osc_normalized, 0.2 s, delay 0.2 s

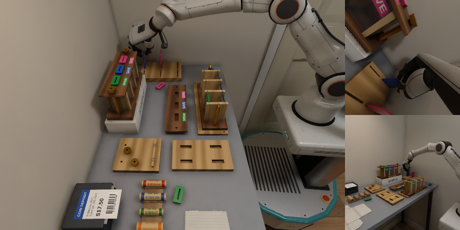R 866 -256 112, 9 -49 -86, 99 10 4, 13, tips 21 48 176, 34 82 178, 9 84 178, -14 57 94, -30 55 85. Base. Camera 609 644 620, 9 -67 -73, -99 -10 -3

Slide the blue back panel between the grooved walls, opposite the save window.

[0.000, 0.000, -0.009, 0.000, 0.000, 0.000, 1.00, 0.001, 0.017, 0.000, 0.001, -0.020, -0.002, 0.000, -0.021, 0.000, 0.000, 0.000, 0.000, 0.000, 0.000, 0.000, 0.000, 0.000, 0.000]
